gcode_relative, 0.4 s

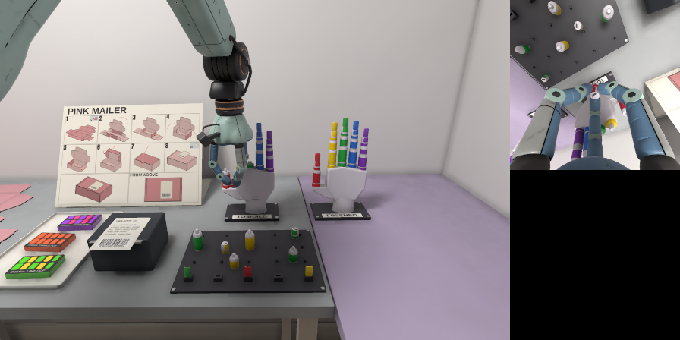R 506 97 134, 0 0 -100, 51 86 0, 10, tips 0 -12 146, 11 6 146, -12 7 146. Base. Camera -16 -276 400, 80 48 -36, 51 -86 -3

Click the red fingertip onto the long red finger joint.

G91 G1 X43.7 Y50.8 Z26.1 A0.0 B-0.2 C-8.1 S0.0
